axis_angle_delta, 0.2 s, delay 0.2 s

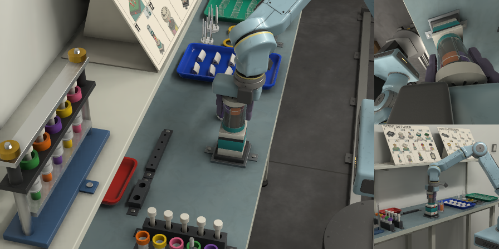R 458 294 130, 1 0 -100, 100 -4 1, 56. Camera 310 1399 1001, 19 -75 -63, -97 -25 0

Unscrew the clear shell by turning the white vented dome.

position: 0.7 -2.2 -0.5; rotation: 0.00 0.00 1.00 48.9; gripper: 4.8
